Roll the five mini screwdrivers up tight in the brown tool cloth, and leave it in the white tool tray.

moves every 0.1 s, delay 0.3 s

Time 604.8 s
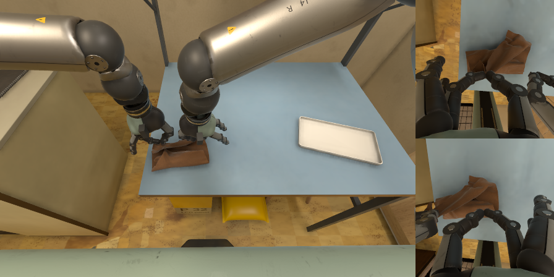C555 R491619332492596525599505513000t500490644i523590639m500505646r477590638e561511314 L463619330509599506599491510000t500510643i523422645m500495642r477422645e390526303

R503510485 L503509485501500500500
R503510488501500500500 L503510488501500500500
R502509489 L503510488
R502509490 L503510489
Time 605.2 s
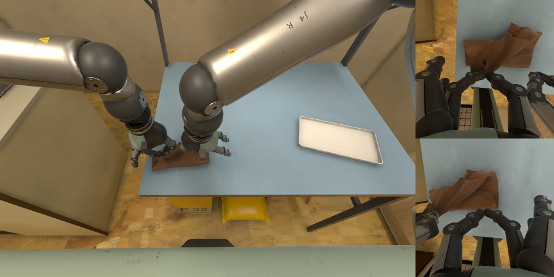C555 R492623324492596527599505513000t500490644i523590639m500505646r477590638e559511314 L465623322508599508599491511000t500510643i523422645m500495642r477422645e391528304

R503509490 L502509489501500500500
R502506493 L501506493
L501501497
hold
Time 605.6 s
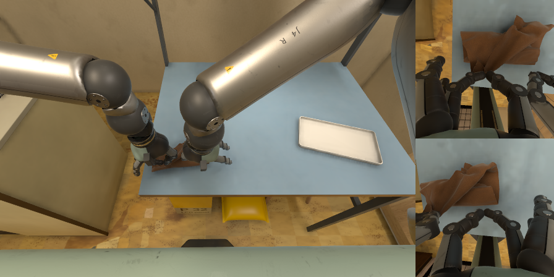C555 R493627320492596528599505513000t500490644i523590639m500505646r477590638e556514315 L465628317508599509599491511000t500510643i523422645m500495642r477422645e392530306

hold
R501499499501500501500
R501497503500500500500t500501500i500501499m500499499r500502499
R501494511498500499500t500492501i500506496m500509501r500506496
R500493517497500499500t500483501i500511492m500520501r500510493
